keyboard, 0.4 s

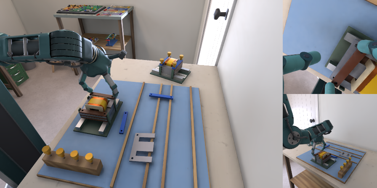R -146 364 491, 7 97 24, -27 25 -93, 75, tips 0 -25 147, 49 28 152, -48 28 152. Base. Camera 455, -2 64 77, 100 3 0

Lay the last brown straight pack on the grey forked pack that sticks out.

> f1 s4 q2 x15
